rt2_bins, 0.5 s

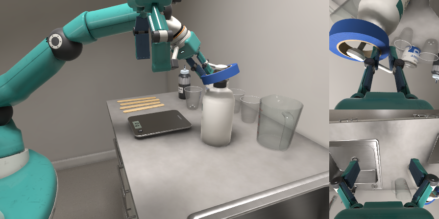R 474 -246 324, 0 0 -100, 0 100 0, 96. L 720 12 229, 64 -1 -77, -44 81 -38, 18. Camera 380 -589 396, 29 87 -40, 94 -33 -2

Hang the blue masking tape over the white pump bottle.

0 128 128 128 128 128 128 0 134 134 120 176 130 84 254
